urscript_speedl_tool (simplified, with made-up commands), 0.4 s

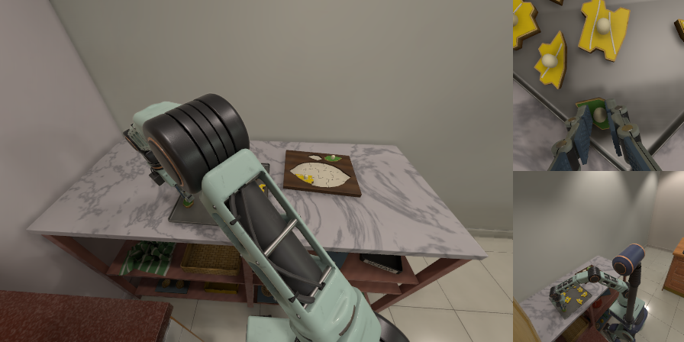R -258 540 463, 11 98 14, 77 0 -64, 21. Base. Camera 583, 0 67 74, 100 0 0

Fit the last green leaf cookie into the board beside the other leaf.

speedl(in_tool([0.002, 0.000, -0.009, 0.00, 0.00, 0.00]), a=5)
rq_move(229)
set_base([0.000, 0.000, 0.000])
